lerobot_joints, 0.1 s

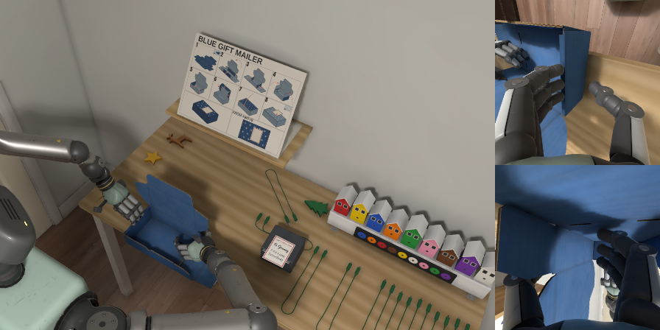R joints 79 53 -117 104 -2 7 -30, 561 -82 820, 35 77 -53, -93 34 -12, 56, tips 0 -38 145, 23 35 147, 0 36 146, -23 36 146. L joints 95 50 -114 106 -42 16 58, 511 133 846, 2 -53 -85, 0 85 -53, 35, tips 0 26 145, 23 -27 146, 0 -27 146, -23 -27 147. Torso joints 687. Base. Camera -123 -682 2243, 57 32 -75, 52 -85 3
{"right_j1.pos": 79.0, "right_j2.pos": 52.9, "right_j3.pos": -116.8, "right_j4.pos": 103.5, "right_j5.pos": -2.0, "right_j6.pos": 6.8, "right_j7.pos": -29.5, "right_grip.pos": 44, "right_thumb_x.pos": 0.0, "right_thumb_y.pos": -37.6, "right_thumb_z.pos": 144.9, "right_index_x.pos": 23.0, "right_index_y.pos": 35.5, "right_index_z.pos": 146.6, "right_middle_x.pos": 0.0, "right_middle_y.pos": 35.7, "right_middle_z.pos": 146.1, "right_ring_x.pos": -23.0, "right_ring_y.pos": 35.7, "right_ring_z.pos": 146.3, "left_j1.pos": 95.0, "left_j2.pos": 50.4, "left_j3.pos": -114.1, "left_j4.pos": 105.6, "left_j5.pos": -42.3, "left_j6.pos": 15.5, "left_j7.pos": 57.8, "left_grip.pos": 28, "left_thumb_x.pos": 0.0, "left_thumb_y.pos": 26.1, "left_thumb_z.pos": 144.6, "left_index_x.pos": 23.0, "left_index_y.pos": -27.4, "left_index_z.pos": 146.5, "left_middle_x.pos": 0.0, "left_middle_y.pos": -26.9, "left_middle_z.pos": 146.3, "left_ring_x.pos": -23.0, "left_ring_y.pos": -27.0, "left_ring_z.pos": 146.6, "t1.pos": 686.6, "forward.pos": 0.0, "left.pos": 0.0, "turn_left.pos": 0.0}

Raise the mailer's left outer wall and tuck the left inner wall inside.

{"right_j1.pos": 77.8, "right_j2.pos": 52.2, "right_j3.pos": -117.4, "right_j4.pos": 102.9, "right_j5.pos": -1.1, "right_j6.pos": 5.5, "right_j7.pos": -30.9, "right_grip.pos": 41, "right_thumb_x.pos": 0.0, "right_thumb_y.pos": -34.4, "right_thumb_z.pos": 144.7, "right_index_x.pos": 23.0, "right_index_y.pos": 46.3, "right_index_z.pos": 148.8, "right_middle_x.pos": 0.0, "right_middle_y.pos": 36.0, "right_middle_z.pos": 146.2, "right_ring_x.pos": -23.0, "right_ring_y.pos": 35.8, "right_ring_z.pos": 146.2, "left_j1.pos": 94.8, "left_j2.pos": 48.8, "left_j3.pos": -114.6, "left_j4.pos": 105.0, "left_j5.pos": -43.4, "left_j6.pos": 14.4, "left_j7.pos": 58.4, "left_grip.pos": 29, "left_thumb_x.pos": 0.0, "left_thumb_y.pos": 30.1, "left_thumb_z.pos": 145.6, "left_index_x.pos": 23.0, "left_index_y.pos": -26.5, "left_index_z.pos": 147.5, "left_middle_x.pos": 0.0, "left_middle_y.pos": -26.9, "left_middle_z.pos": 147.3, "left_ring_x.pos": -23.0, "left_ring_y.pos": -27.0, "left_ring_z.pos": 147.6, "t1.pos": 684.7, "forward.pos": 0.1, "left.pos": -0.1, "turn_left.pos": 0.0}
